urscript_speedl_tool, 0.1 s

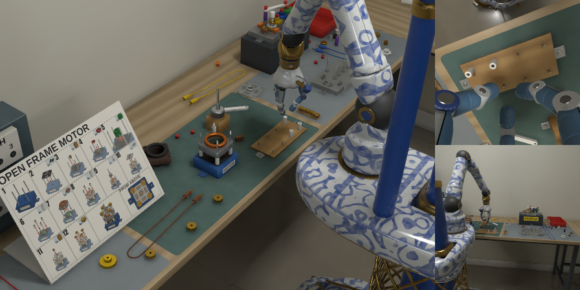R 209 1129 1644, -1 100 -1, -100 -1 -4, 23, tips 0 -20 146, 17 10 146, -17 9 146. Base. Camera 1257, 0 61 79, 100 0 0

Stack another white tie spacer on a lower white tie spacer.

speedl(in_tool([-0.020, -0.056, 0.144, -0.03, -0.03, -0.22]), a=5)
rq_move(215)
set_thumb([0.000, 0.000, 0.000])
set_index([0.000, 0.000, 0.000])
set_middle([0.000, 0.000, 0.000])
set_base([0.000, 0.000, 0.00])
